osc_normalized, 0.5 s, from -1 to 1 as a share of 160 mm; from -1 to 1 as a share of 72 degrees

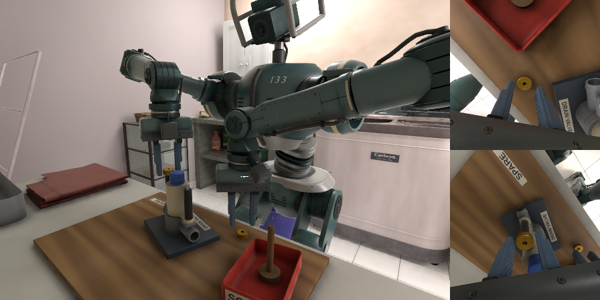R 413 -42 951, 0 0 -100, -92 39 0, 32. L 343 126 858, -1 -1 -100, 73 -68 0, 32. Base. Camera 714 437 1125, -70 -68 -23, -70 72 0

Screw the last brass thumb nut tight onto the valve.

[-0.002, 0.002, 0.001, 0.001, -0.003, 0.758, 0.41, 0.000, 0.000, 0.000, 0.000, 0.000, 0.000, 0.42, 0.000, 0.000, 0.000]
